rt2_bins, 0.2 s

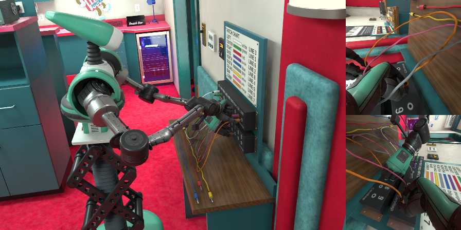R 585 -183 1045, 79 0 -61, 0 100 -1, 2, tips 15 34 124, 17 57 125, 6 43 73, -10 40 65, -21 39 58. L 584 -92 932, 80 0 -61, -1 100 0, 0, tips 15 -35 124, 16 -58 125, 7 -43 72, -10 -40 64, -21 -39 57. Base. Camera 216 -1347 1638, 8 91 -41, 99 -13 -8

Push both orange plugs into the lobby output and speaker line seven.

0 130 127 128 128 128 128 255 129 135 124 129 122 124 128 128 127 128 128 127 128 128 128 130 128 128 128 128 128 255 128 128 128 128 128 128 128 128 126 128 128 126 128 128 127 128 128 128
